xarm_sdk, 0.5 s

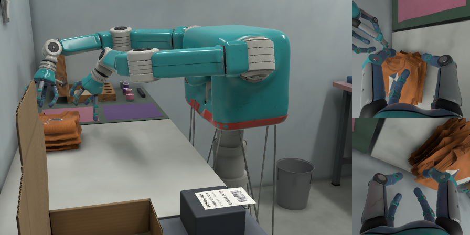R 670 -254 124, 26 45 -85, 2 88 47, 35, tips 0 -32 123, 40 0 123, 0 17 123, -40 0 123. L 523 -200 126, 54 -32 -78, -68 -71 -18, 37, tips 0 37 123, 48 0 123, 0 -14 123, -94 0 111. Base. Camera 528 1245 484, -24 -93 -28, -97 25 0
right.set_servo_cartesian([669.6, -254.0, 124.4, 151.1, 12.7, 171.7])
right.set_gripper_position(235)
right.move_thumb(0.0, -31.6, 122.8)
right.move_index(39.5, 0.0, 122.9)
right.move_middle(0.0, 16.7, 122.7)
right.move_ring(-39.8, 0.0, 123.1)
left.set_servo_cartesian([523.4, -200.1, 126.2, -167.0, -37.0, -51.7])
left.set_gripper_position(248)
left.move_thumb(0.0, 36.6, 122.8)
left.move_index(48.4, 0.0, 123.3)
left.move_middle(0.0, -13.6, 123.2)
left.move_ring(-93.7, 0.0, 110.9)
base.move(0.0, 0.0, 0.0)

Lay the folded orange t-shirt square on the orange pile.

right.set_gripper_position(236)
right.move_index(39.4, 0.0, 123.0)
right.move_middle(0.0, 16.8, 122.7)
right.move_ring(-39.5, 0.0, 123.0)
left.set_servo_cartesian([517.1, -193.4, 158.6, -167.1, -37.0, -51.7])
left.set_gripper_position(247)
left.move_thumb(0.0, 36.7, 122.8)
left.move_index(48.1, 0.0, 123.3)
left.move_middle(0.0, -13.7, 123.2)
left.move_ring(-95.9, 0.0, 108.5)
